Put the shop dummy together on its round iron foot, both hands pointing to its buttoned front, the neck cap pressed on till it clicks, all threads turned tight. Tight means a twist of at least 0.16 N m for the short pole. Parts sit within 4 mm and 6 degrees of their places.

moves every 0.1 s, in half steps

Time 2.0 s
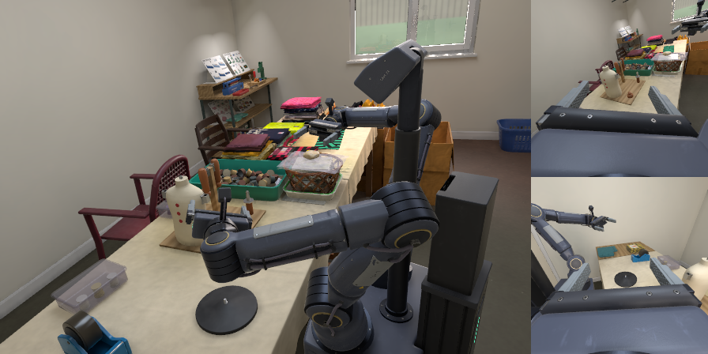C523 R527594539437507423422494563110e617580527 L461594434481511598594531515110e550577379

hold
R502496499 L500496500
R502488499e500488500 L500488500e500488500
R499476498e500476500 L501476497e500476500
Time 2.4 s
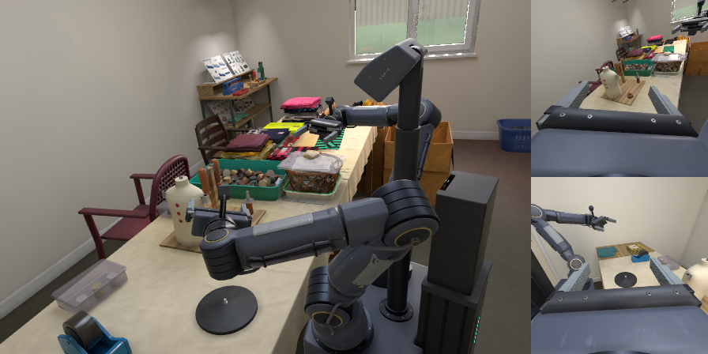C523 R527592539437507423422494563110e617579527 L461592434481511598594531515110e550576379

R499466498e501466502 L501466497e500464500
R499456498e500458500 L501458497e500460500
R502448499e498454497 L500448500e502458499
R502448499e498454497 L500448500e502458499
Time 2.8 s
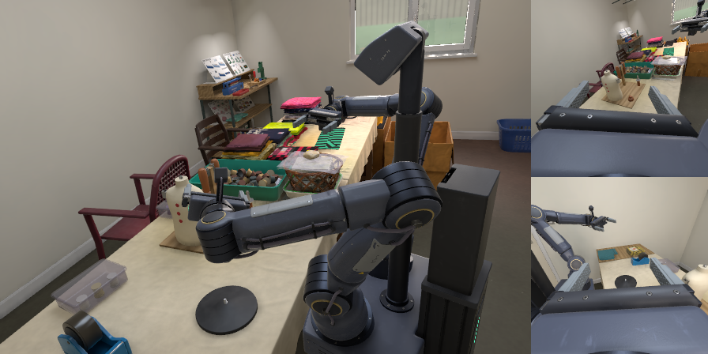C523 R527582539437507423422494563110e616570527 L461582434481511598594531515110e550567379

R500452500e499456498 L502452499e500458500
R499456498e500458500 L502456499e500458500
R499458498e500458500 L499458498e500458500
R502460499e501460502 L499462498e498458501
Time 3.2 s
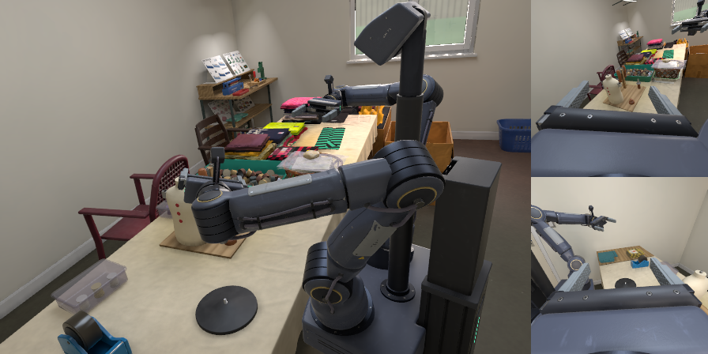C523 R527573539437507423422494563110e616561527 L461573434481511598594531515110e550558379

R502458499e500460500 L500460500e500458500
R500458500e500458500 L502456499e500458500
R499458498e500458500 L502456499e500458500
R499456498e500458500 L499456498e500456500
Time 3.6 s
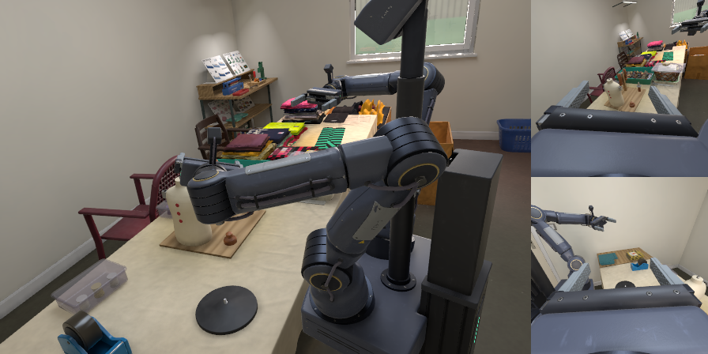C523 R527564539437507423422494563110e616552527 L461564434481511598594531515110e550549379

R502458499e500458500 L499460498e500458500
R502458499e500458500 L502460499e500458500
R500458500e500458500 L502460499e500458500
R499458498e501458502 L500458500e500458500
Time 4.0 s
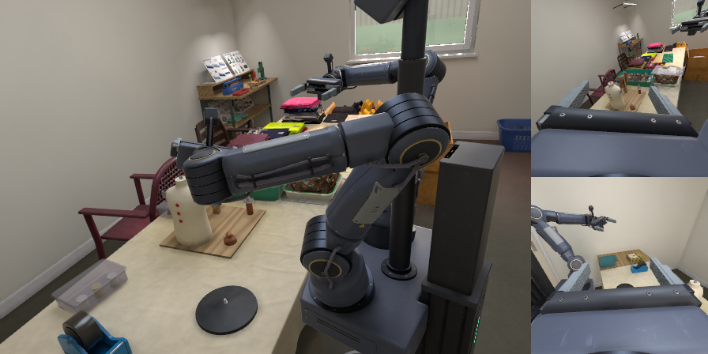C523 R527556539437507423422494563110e616543527 L461556434481511598594531515110e550540379

R499458498e500458500 L499456498e500458500
R502460499e500460500 L501458497e500460500
R502462499e501460502 L501464497e500458500
R502474499e503464505 L502474499e497460499
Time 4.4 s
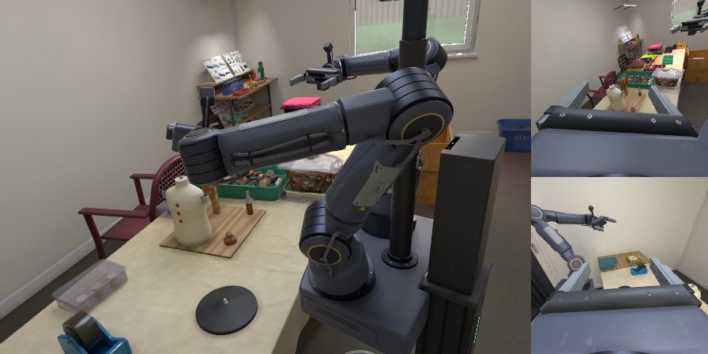C523 R527547539437507423422494563110e616534527 L461547434481511598594531515110e550531379

R499486498e502480503 L500486500e497476499
hold
hold
hold
R502498499
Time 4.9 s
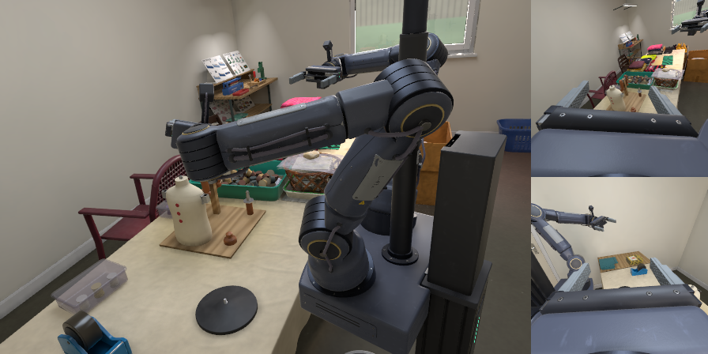C523 R527546539437507423422494563110e617532528 L461546434481511598594531515110e550528379

hold
R508510502503502498500
R521528509508506493500
R540550516514510485500
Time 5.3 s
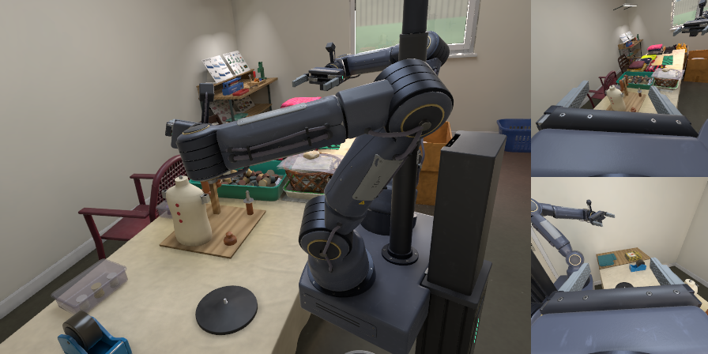C523 R530550540435512425424494565110e616530525 L461546434481511598594531515110e550528379

R556570525520514479500
R563582528523516475500
R567590533522516474500
R566588531521516472500e441476470
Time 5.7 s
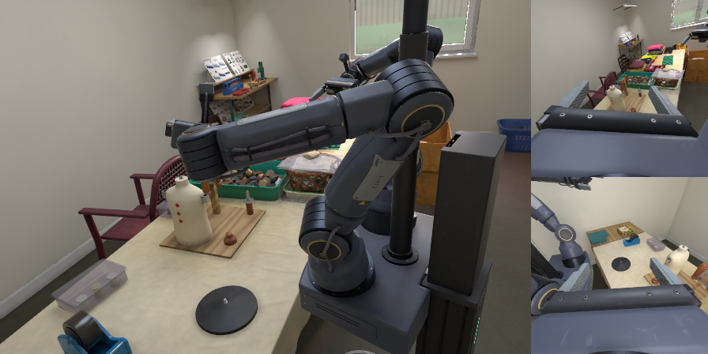C523 R542566546431533436431496572110e605522513 L461546434481511598594531515110e550528379

R569586532521516472500e465486479
R571584531521516472500e484494488
R575588533520516470500
R572586532520516470500
